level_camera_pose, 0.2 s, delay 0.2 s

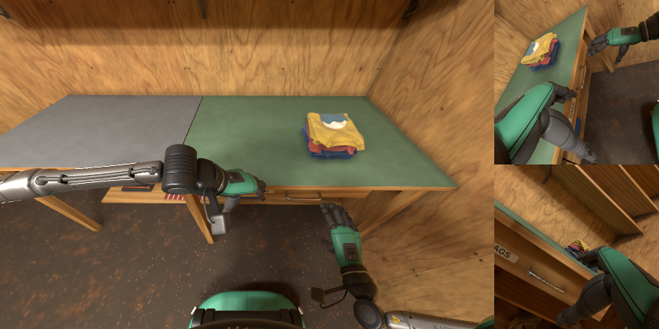R 246 517 216, 0 65 76, 1 -76 65, 96, tips 15 -12 123, 22 105 124, 4 107 126, -12 107 121, -28 103 103. L -8 392 211, 0 100 0, -85 0 -53, 96, tips 15 12 123, 21 -104 125, 4 -106 126, -13 -107 122, -28 -104 102. Base. Head 0 40. Camera 1293, 0 74 68, 100 0 0
R562629304500565576501424565096t500500500i500500500m500500500r500500500l500500500 L498598303500600500415500447096t500500500i500500500m500500500r500500500l500500500 B500500500 E500500

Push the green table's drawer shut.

R562628303500566575501425566096l500502500 Li500498500l501501501
